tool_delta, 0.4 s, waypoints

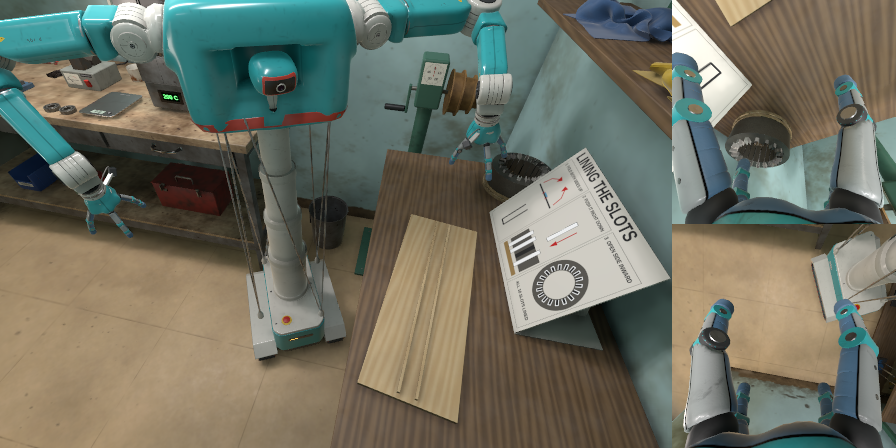R -619 688 692, -5 97 24, 66 21 -72, 126, tips 0 -73 123, 72 0 123, 0 72 123, -72 0 123. L 428 523 805, 19 97 12, -98 19 0, 126, tips 0 73 124, 96 0 108, 0 -73 123, -96 0 108. Base. Camera 1605, 2 71 71, 100 -3 0

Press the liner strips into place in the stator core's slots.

done
